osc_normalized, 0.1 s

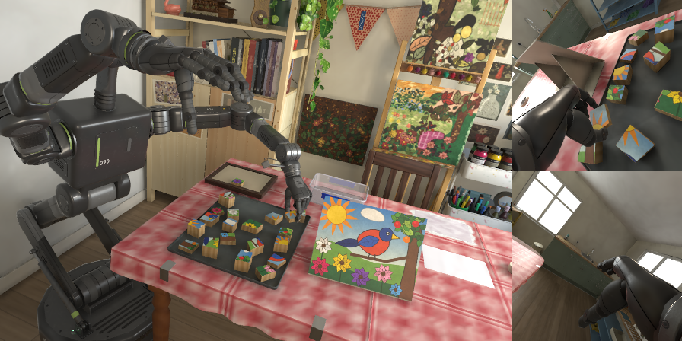R 749 -244 552, 63 8 -77, 76 15 64, 96, tips 15 -12 123, 21 106 124, 4 106 125, -13 107 122, -28 104 102. L 646 338 63, 1 1 -100, -90 43 0, 26, tips 15 -19 124, 15 -76 126, 6 -44 66, -10 -41 59, -21 -40 54. Base. Camera 1099 -662 702, -49 77 -41, 81 58 12

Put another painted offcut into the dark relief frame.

[0.000, 0.000, 0.000, 0.000, 0.000, 0.000, -1.00, 0.000, 0.000, 0.000, 0.000, 0.000, 0.000, 0.000, 0.000, 0.000, 0.000, 0.000, 0.000, 0.000, 0.000, 0.000, -0.113, 0.082, 0.003, 0.003, 0.011, -0.081, 0.77, 0.000, 0.000, 0.000, 0.000, 0.000, 0.000, 0.000, 0.000, 0.000, 0.000, 0.000, 0.000, 0.000, 0.000, 0.000, 0.000, 0.000, 0.000]
